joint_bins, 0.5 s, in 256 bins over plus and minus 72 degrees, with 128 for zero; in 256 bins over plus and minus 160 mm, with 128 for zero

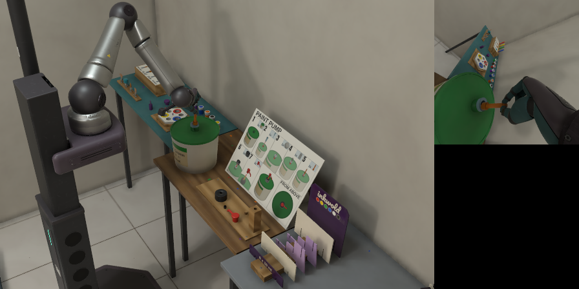R joints -39 64 -47 118 -46 -76 4, 533 109 265, 52 3 -85, 27 94 20, 0, tips 14 37 123, 17 55 126, 6 45 63, -11 43 56, -22 41 51. Torso joints 869. Base. Camera -455 -1517 1439, 46 68 -58, 83 -56 0

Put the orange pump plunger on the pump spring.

127 128 128 128 128 129 128 0 128 128 128 128 128 128 128 128 128 128 128 128 128 128 128 128 128 128 128
